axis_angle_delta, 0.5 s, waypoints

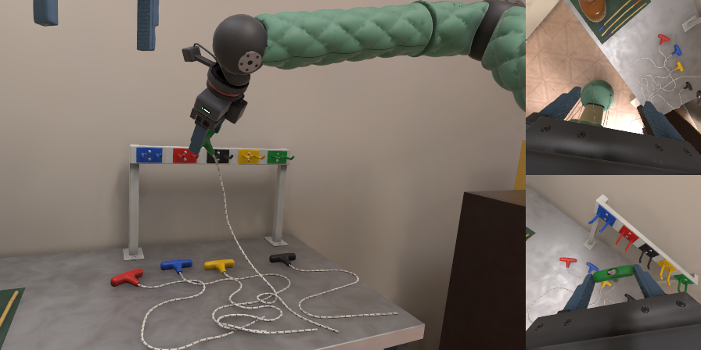R 718 -426 1123, 56 -39 -73, 4 -87 50, 69. L 632 -115 1249, 0 0 -100, 0 -100 0, 110. Camera 305 162 1172, 43 -89 -16, -89 -44 7

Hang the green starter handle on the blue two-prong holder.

right position: 5.8 2.6 2.9; rotation: 0.45 -0.47 -0.76 26.7; gripper: 5.9
left position: 0.0 0.0 0.0; rotation: -0.85 -0.52 -0.06 0.1
